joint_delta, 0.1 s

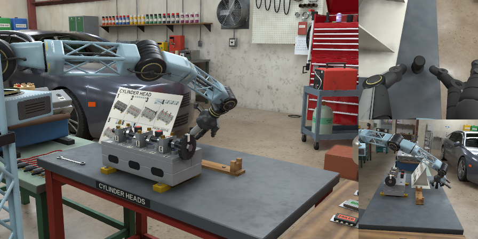R joints 47 88 39 39 -2 72 -24, 860 -354 42, 19 62 -77, 97 -24 4, 57, tips 0 -41 176, 30 125 157, 0 39 178, -30 125 157. Torso joints 610. Camera -809 -1011 524, 89 39 -21, 40 -92 0

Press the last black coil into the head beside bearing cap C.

R501499500504500496500501t500500500m500500499
